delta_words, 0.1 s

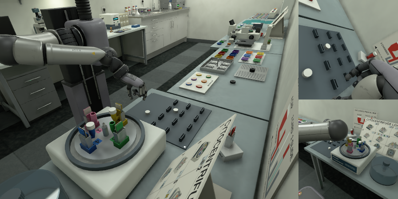R -67 363 611, -1 100 0, 98 1 -20, 25, tips 13 13 105, 12 66 105, 5 37 62, -8 34 55. Base. Camera 489, -3 52 85, 100 5 0

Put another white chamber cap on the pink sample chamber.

R right 27 down 53 away 44 ccw 5 tipright 1 open 1t500500500i500500500m500500500r500500500 B500500500
